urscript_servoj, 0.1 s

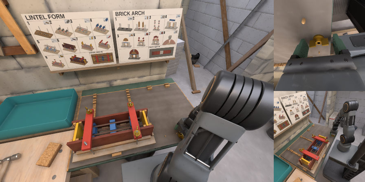R joints 46 12 142 14 36 -149, 255 -165 37, 0 21 -98, -100 -1 0, 73. Torso joints 525. Base. Head -12 44. Camera 20 149 677, 70 -15 -69, -21 -98 0
servoj([0.8098, 0.2112, 2.4732, 0.2482, 0.6244, -2.6035])
rq_move(56)
set_torso([0.525])
set_base([0.000, 0.000, 0.0000])
set_head([-0.2089, 0.7666])

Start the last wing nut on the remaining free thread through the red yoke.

rq_move(162)
